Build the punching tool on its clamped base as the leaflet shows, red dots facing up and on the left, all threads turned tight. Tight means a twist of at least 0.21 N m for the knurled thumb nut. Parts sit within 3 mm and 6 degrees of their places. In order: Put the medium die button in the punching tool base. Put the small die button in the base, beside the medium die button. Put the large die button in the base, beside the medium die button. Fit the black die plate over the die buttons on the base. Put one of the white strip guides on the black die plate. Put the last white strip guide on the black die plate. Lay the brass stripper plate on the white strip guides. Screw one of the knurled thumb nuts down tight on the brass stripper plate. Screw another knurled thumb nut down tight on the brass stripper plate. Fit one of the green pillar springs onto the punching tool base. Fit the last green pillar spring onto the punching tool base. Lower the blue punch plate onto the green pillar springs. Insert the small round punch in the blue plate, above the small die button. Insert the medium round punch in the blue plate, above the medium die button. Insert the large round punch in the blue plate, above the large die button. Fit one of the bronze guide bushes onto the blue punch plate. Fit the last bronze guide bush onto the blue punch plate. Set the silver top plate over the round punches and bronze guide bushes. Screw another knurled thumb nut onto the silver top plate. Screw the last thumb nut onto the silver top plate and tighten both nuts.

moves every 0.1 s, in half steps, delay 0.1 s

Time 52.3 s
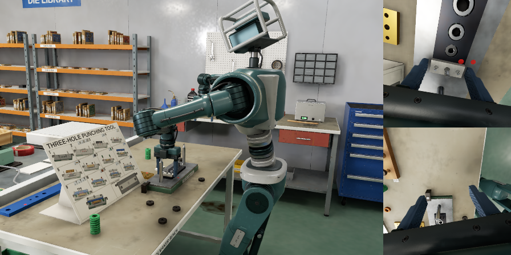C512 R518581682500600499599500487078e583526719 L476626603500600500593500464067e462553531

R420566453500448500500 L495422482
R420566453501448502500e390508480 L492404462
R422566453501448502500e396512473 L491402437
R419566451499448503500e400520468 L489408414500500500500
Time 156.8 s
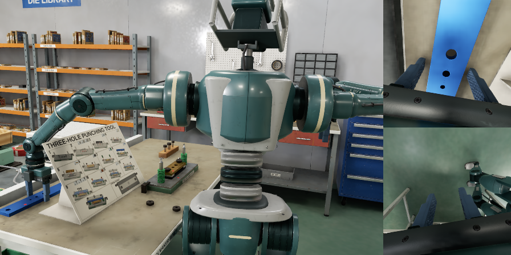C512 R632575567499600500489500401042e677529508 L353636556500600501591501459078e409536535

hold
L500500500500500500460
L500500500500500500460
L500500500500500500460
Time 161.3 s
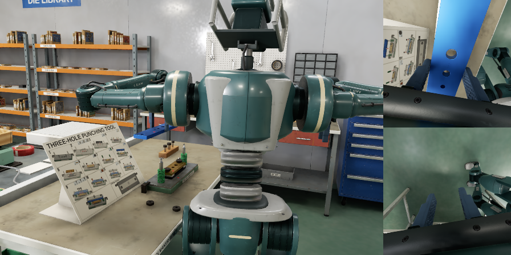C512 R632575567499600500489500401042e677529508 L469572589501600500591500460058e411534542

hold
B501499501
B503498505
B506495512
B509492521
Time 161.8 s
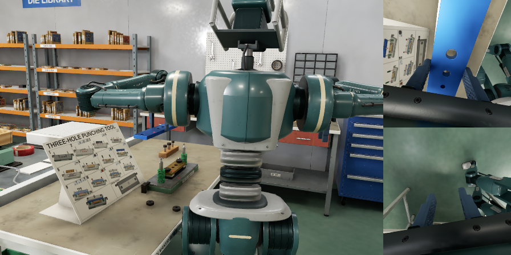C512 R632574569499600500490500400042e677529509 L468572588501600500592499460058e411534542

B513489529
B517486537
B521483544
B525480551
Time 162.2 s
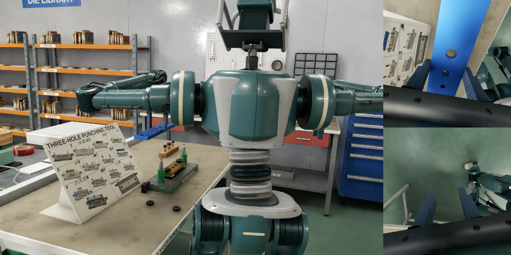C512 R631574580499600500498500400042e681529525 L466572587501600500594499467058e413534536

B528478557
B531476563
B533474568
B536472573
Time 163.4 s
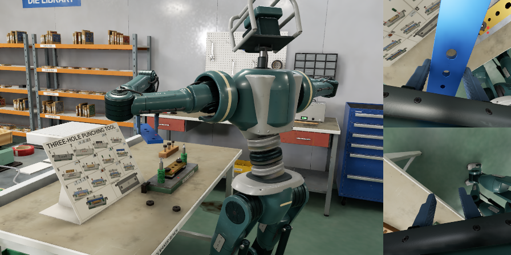C512 R591575670500600499560499420042e667529652 L457572574500600501594499533058e445534502

B541470583
B539470580
B538472577
B535473572
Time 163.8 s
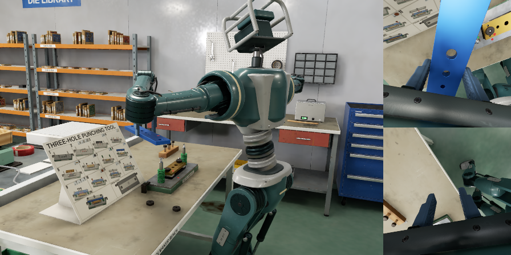C512 R563575693500600499578499437042e640529694 L456572567500600501584499555058e462534494

B533475568
B530476562
B527478556
B524481550
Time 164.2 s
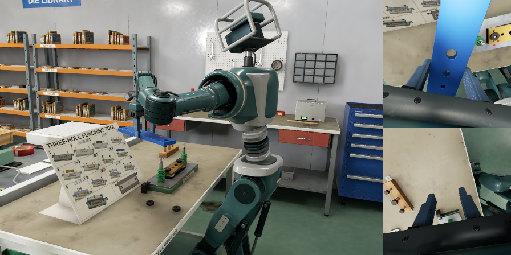C512 R537575706500600499588499453042e612529723 L457572562500600501572499570058e477534492

B520484543
B517487535
B513489528
B509492520
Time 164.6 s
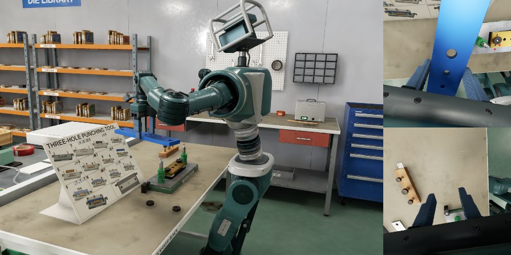C512 R520575711500600499593499464042e590529739 L457572559500600501563499578058e487534492

B505495512
hold
hold
hold
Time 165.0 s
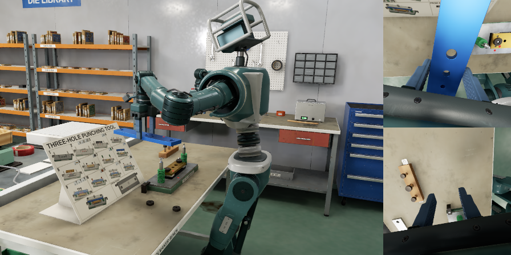C512 R515575712500600499594499467042e583529743 L458572558500600501560499580058e490534492

hold
hold
R486514508500500500496 L507502519500510500500
R470532516500502500500 L516508537500522500500
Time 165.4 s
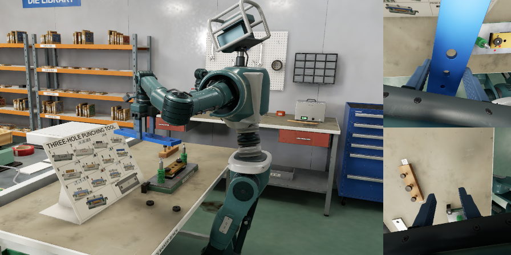C512 R515575712500600499594500467042e584529743 L458572559500600501561499579058e490534492

R448552526 L523514560500536500500
R433564532500502500500 L527518571500544500500
R422576536501502502500 L532520578500548500500
R419580540501504502500 L532522580502548499500e439528564
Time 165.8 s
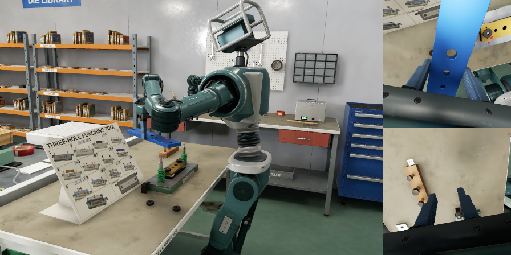C512 R504586718501600499594499466038e576531744 L463576571500600500580500560058e480541499

R418580542 L531522580502546499500e442508561
R417580540501504502500 L532522580502548499500e443494569
R421580539 L532520580501548502500e444500573
R429576533503502501500 L532520580501548502500e447496580
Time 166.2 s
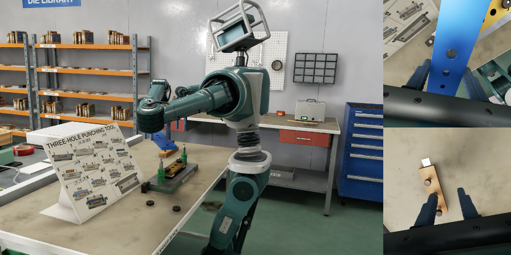C512 R486603726501600499593499463038e560536744 L469582588500600500596500528058e468545513

R450564526503502501500 L532522580502548499500e455506584
R470548516 L532524578502548499500e464516584
R486528508 L532528578502546499500e472526590
L531532576500546500500e478526590
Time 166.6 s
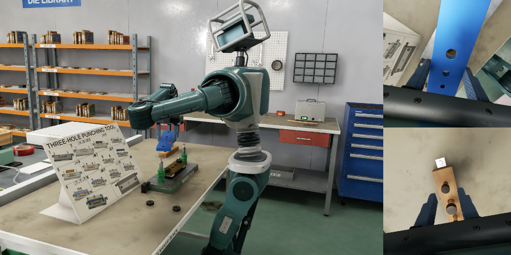C512 R477615731501600499592499462038e549541742 L476588605500600501600500493058e458547531

L528540568500540500500e487526578
L524546557502534499500
L515542535502520499500
L508530514502508499500
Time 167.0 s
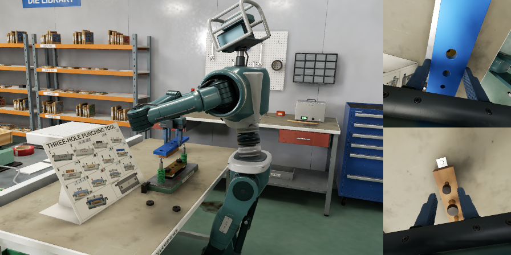C512 R477616731500600500592500462038e548541741 L481597618500600501594500466058e455553547

L503516501500502500500
hold
hold
hold
R500516500 L499496498
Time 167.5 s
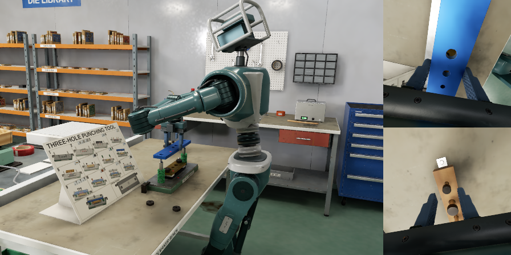C512 R477616731500600500592500462038e548541741 L482601619500600501593500464058e455555549

R501530502 L500498496
R501532502 L500508496
R500524500 L501518497
R502514499 L500524500
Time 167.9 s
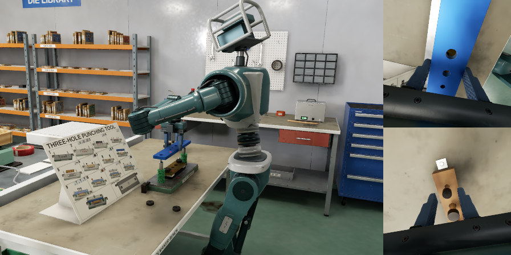C512 R477621731500600500592500462038e548543741 L482602619500600501593500464058e456556548

L500526500
R500500500 L500532500
L502536499
L502532499
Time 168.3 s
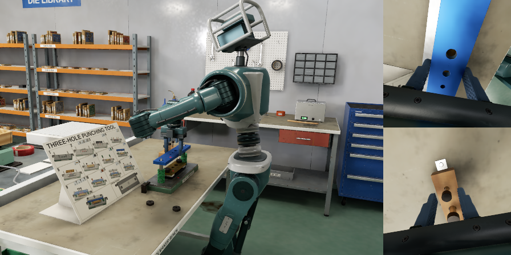C512 R477622731500600500592500462038e547544741 L482608619500600501593500464058e457559547

L500524500
L500512500
hold
hold
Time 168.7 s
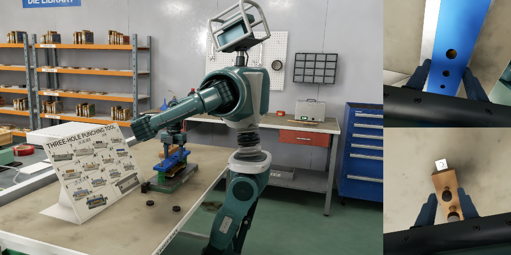C512 R477622731500600500592500462038e547544741 L482614618500600501593500464058e458561547

R500500500500500500462 L500500500500500500510
hold
hold
hold
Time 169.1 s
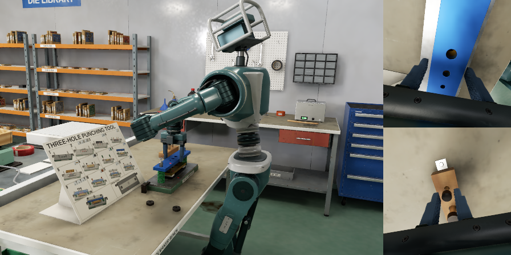C512 R477622731500600500592500462021e547544741 L482614619500600501593500464068e458561547

hold
hold
R500492500 L500488500
R500480500 L500464500
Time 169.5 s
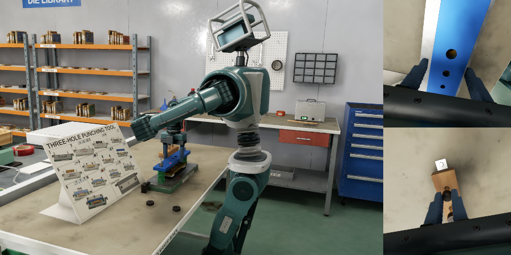C512 R477622731500600500592500462016e547544741 L482614618500600501593500464068e458561547

R500458500 L494440485
R500432500 L484426459
R499418492 L471422430
R500424478 L463428407
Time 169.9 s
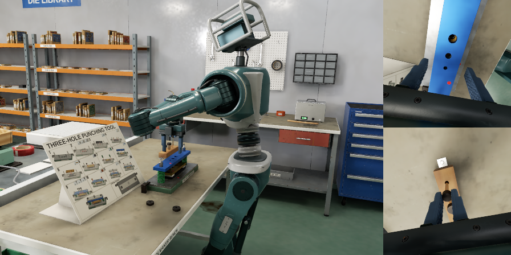C512 R477612731500600500592500462016e549541742 L479601613500600501593500464068e457556543

R500438449 L456434395
R500450415e487482499 L453438387
R500462389e470482494 L454442385
R503472373 L453444383
